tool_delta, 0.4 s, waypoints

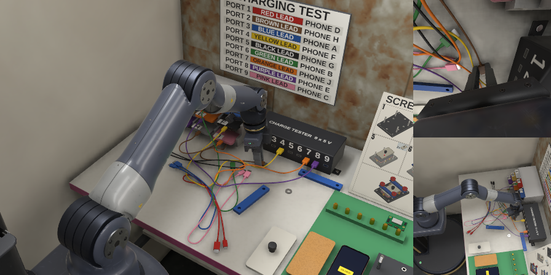R 145 965 1101, 14 99 -6, 31 1 95, 16. Base. Camera 980, -1 62 78, 100 2 0

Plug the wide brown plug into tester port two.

R498502485499500500484 B500500500
